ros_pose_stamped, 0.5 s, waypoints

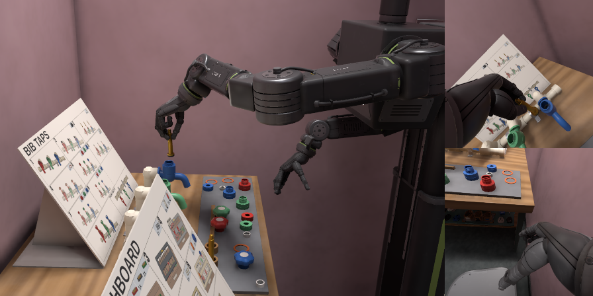R 207 -198 -25, -3 54 -84, 84 -44 -31, 81, tips 13 -10 103, 18 89 104, 3 90 105, -11 90 102, -24 88 86. L 580 -61 198, 1 -5 -100, -97 24 -2, 3, tips 12 -32 104, 19 -49 106, 5 -45 104, -9 -36 47, -18 -35 43. Camera 573 1100 570, -11 -94 -33, -99 10 3
right_pose: {position: {x: 0.2072, y: -0.1984, z: -0.0247}, orientation: {x: -0.841, y: -0.462, z: -0.123, w: 0.253}}
right_gripper: {position: 0.0806}
right_thumb: {thumb_x: 0.0126, thumb_y: -0.0104, thumb_z: 0.1033}
right_index: {index_x: 0.0177, index_y: 0.0890, index_z: 0.1043}
right_middle: {middle_x: 0.0033, middle_y: 0.0896, middle_z: 0.1053}
right_ring: {ring_x: -0.0105, ring_y: 0.0899, ring_z: 0.1022}
right_little: {little_x: -0.0237, little_y: 0.0878, little_z: 0.0858}
left_pose: {position: {x: 0.5796, y: -0.0613, z: 0.1980}, orientation: {x: 0.617, y: -0.786, z: 0.022, w: 0.012}}
left_gripper: {position: 0.0026}
left_thumb: {thumb_x: 0.0118, thumb_y: -0.0316, thumb_z: 0.1042}
left_index: {index_x: 0.0194, index_y: -0.0491, index_z: 0.1055}
left_middle: {middle_x: 0.0047, middle_y: -0.0445, middle_z: 0.1044}
left_ring: {ring_x: -0.0089, ring_y: -0.0360, ring_z: 0.0471}
left_little: {little_x: -0.0184, little_y: -0.0354, little_z: 0.0425}

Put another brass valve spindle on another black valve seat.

right_pose: {position: {x: 0.2072, y: -0.1982, z: -0.0247}, orientation: {x: -0.841, y: -0.462, z: -0.123, w: 0.253}}
left_pose: {position: {x: 0.5837, y: -0.0880, z: 0.1921}, orientation: {x: 0.607, y: -0.794, z: 0.030, w: 0.015}}
left_gripper: {position: 0.0000}
left_thumb: {thumb_x: 0.0139, thumb_y: -0.0425, thumb_z: 0.1001}
left_index: {index_x: 0.0177, index_y: -0.0391, index_z: 0.1016}
left_middle: {middle_x: 0.0055, middle_y: -0.0435, middle_z: 0.1043}
left_ring: {ring_x: -0.0090, ring_y: -0.0363, ring_z: 0.0471}
left_little: {little_x: -0.0181, little_y: -0.0354, little_z: 0.0424}
